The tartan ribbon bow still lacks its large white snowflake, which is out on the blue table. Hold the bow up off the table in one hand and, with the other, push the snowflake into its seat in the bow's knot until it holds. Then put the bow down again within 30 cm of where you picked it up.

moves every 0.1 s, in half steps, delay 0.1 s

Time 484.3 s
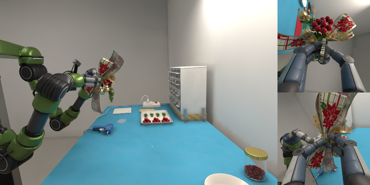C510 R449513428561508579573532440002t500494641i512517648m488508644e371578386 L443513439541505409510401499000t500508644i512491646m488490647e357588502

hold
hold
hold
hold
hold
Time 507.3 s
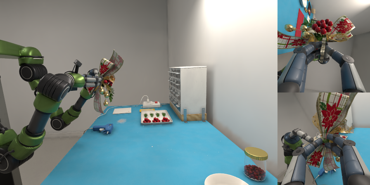C510 R449513430562508578573532439005t500489645i512514648m488506645e371578387 L445514443540505408510401499001t500508644i512490646m488490647e358587503

hold
hold
hold
hold
hold
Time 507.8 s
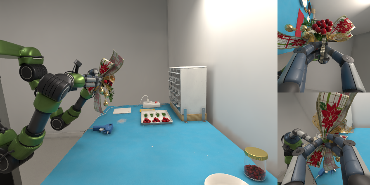C510 R449513430562508578573532439005t500489645i512514648m488506645e371578387 L445514443540505408510401499001t500508644i512490646m488490647e358587503

hold
hold
hold
hold
hold
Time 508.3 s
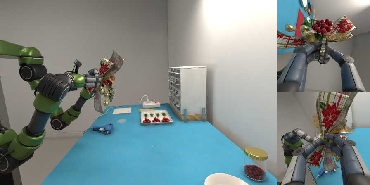C510 R449513430562508578573532439005t500489645i512514648m488506645e371578387 L445514443540505408510401499001t500508644i512490646m488490647e358587503

hold
hold
hold
hold
hold
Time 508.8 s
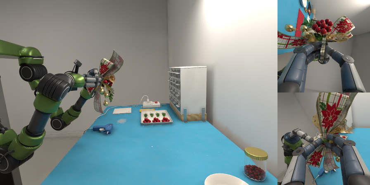C510 R449513430562508578573532439005t500488645i512514648m488506645e371578387 L445514443540505408510401499001t500508644i512490646m488490647e358587503

hold
hold
hold
hold
hold
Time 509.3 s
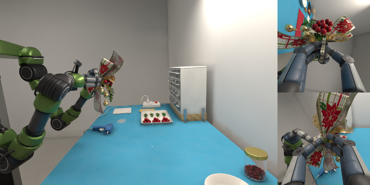C510 R449513430562508578573532439005t500488645i512514648m488506645e371578387 L445514443540505408510401499001t500508644i512490646m488490647e358587503

hold
hold
hold
hold
hold
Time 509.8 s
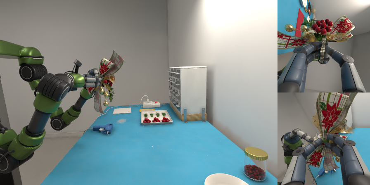C510 R449513430562508578573532439005t500488645i512514648m488506645e371578387 L445514443540505408510401499001t500508644i512490646m488490647e358587503

hold
hold
hold
hold
hold
